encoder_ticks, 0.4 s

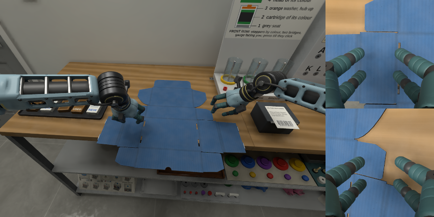R joints 97 48 -109 82 -71 47 -68, 616 -199 896, 34 40 -85, 14 -92 -38, 40, tips 19 -28 131, 19 28 131, -19 28 131, -19 -28 131. L joints 105 44 -111 111 -107 67 -19, 530 156 912, 41 1 -91, 0 -100 0, 40, tips 19 28 131, 19 -29 132, -19 -28 131, -19 28 131. Torso joints 646. Base. Camera 135 5 1350, 71 5 -70, 7 -100 0
3155,2594,803,2979,1246,2584,1275,40,19,-28,131,19,28,131,-19,28,131,-19,-28,131,3244,2553,786,3309,827,2815,1835,40,19,28,131,19,-29,132,-19,-28,131,-19,28,131,646,0,0,2048

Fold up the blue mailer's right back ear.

3080,2595,887,2908,1394,2612,1113,40,19,-28,131,19,29,131,-19,29,131,-19,-29,131,3223,2435,794,3381,830,2865,2015,40,19,28,131,19,-28,132,-19,-28,131,-19,28,131,646,0,0,2048
